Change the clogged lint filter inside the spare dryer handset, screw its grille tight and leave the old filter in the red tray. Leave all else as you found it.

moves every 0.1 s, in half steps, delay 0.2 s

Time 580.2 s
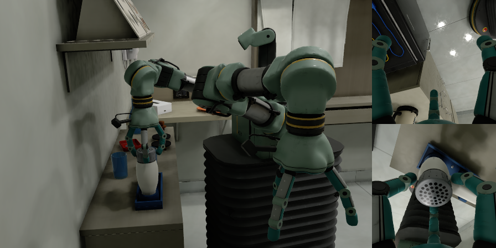C516 R465595507500600500483500599066t500459647i535521646m465520646e473542577 L545581389500600500477500597142t500582647i571459647m429459647e515535450

R503496504498364500500
R503498504500364500500
R503498504500364500500
R502498502500366500500
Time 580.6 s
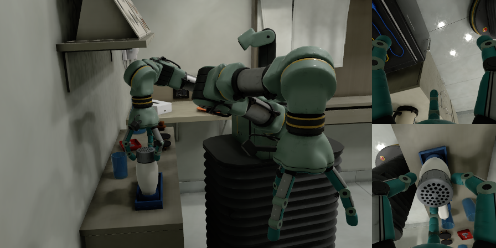C516 R465594507501600500416500554066t500459647i535521646m465520646e474541577 L545581389500600500477500597142t500582647i571459647m429459647e515536450

R500498502500366500500
R500498502500368500500e501502494
R503496504500386500500
R503496504500412500500
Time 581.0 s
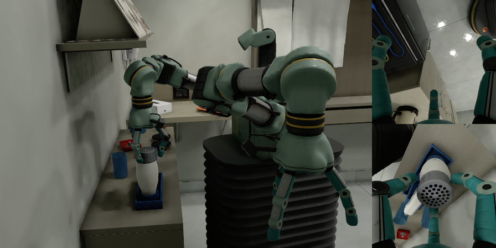C516 R465595507500600500403500476066t500459647i535521646m465520646e475539577 L545581389500600500477500597142t500582647i571459647m429459647e515536451

R503498504500448500500
R502498502500476500500
hold
hold
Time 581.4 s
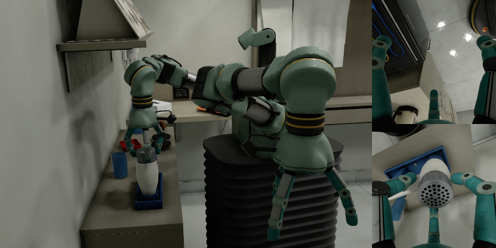C516 R465595507500600501426500433066t500459647i535521646m465520646e475538577 L545581389500600500477500597142t500582647i571459647m429459647e515536450

hold
R501496504t500504500i497498500m504498500
R501494504500502500500t500505500i496497500
R500494502500504500500t500505500m504498500
R500494502t500505500i496498500m504498500
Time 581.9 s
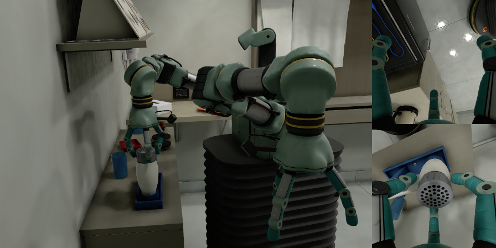C516 R465594507500600501427501432063t500461647i534520646m466520647e475538576 L545581389500600500477500597142t500582647i571459647m429459647e515536450

R500494502500504500500t500505500i496498500m504498500
R500496502498504500500t500505500i500501500m500499500
R500496502498510500500t500506498i492496498m508495498
R503498504500520500500t500519493i476486490m524486490
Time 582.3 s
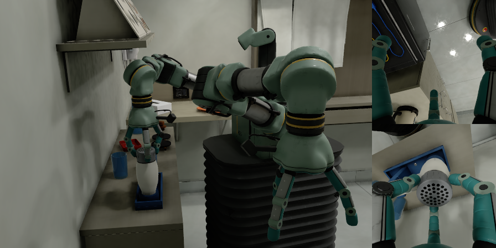C516 R465594507500600501425501433055t500466647i531518647m469518647e475538576 L545581389500600500477500597142t500582647i571459647m429459647e515536450

R503496504500540500500t500529486i463478479m537479478
R503496504500564500500t500532484i460477475m539477475
R502496502500594500500
R503496504500616500500
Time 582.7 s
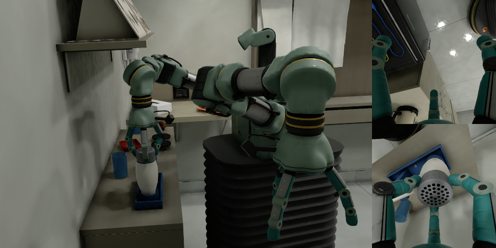C516 R465594507500600501416501446051t500468646i530517646m471517646e475538576 L545581389500600500477500597142t500582647i571459647m429459647e515536450

R503496504500630500500
R503496504500634500500
R503496504500636500500e495514495
R503496504500638500500
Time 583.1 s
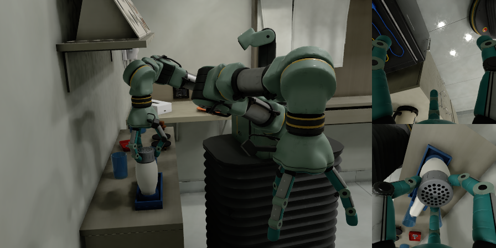C516 R465594506501600500401501512050t500469646i530518646m472518646e475539576 L545581389500600500477500597142t500582647i571459647m429459647e515535450

R503496504500638500500
R503496504500636500500
R503498504500636500500
R503498504502636500500e495520493
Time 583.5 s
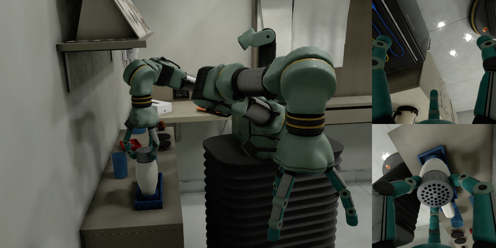C516 R465594506501600499441501581050t500469646i530518646m472518646e474541577 L545581389500600500477500597142t500582647i571459647m429459647e515536450

R503498504502636500500
R503498504500636500500
R503498504500638500500
R503498504500638500500
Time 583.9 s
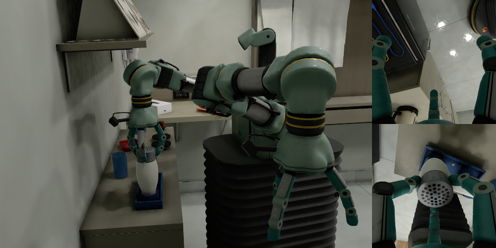C516 R465594506500600500519500598050t500469646i530518646m472518646e473543577 L545581389500600500477500597142t500582647i571459647m429459647e515535451

R503498504500636500500
R505498503500636500500
R505498503500636500500
R503498504500636500500e496522486
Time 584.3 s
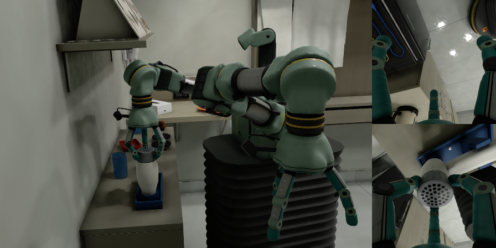C516 R465594506500600499585501552050t500469646i530518646m472518646e472545577 L545581389500600500477500597142t500582647i571459647m429459647e515535451

R503498504500636500500
R503498504500636500500
R503496504500636500500
R502496502500636500500
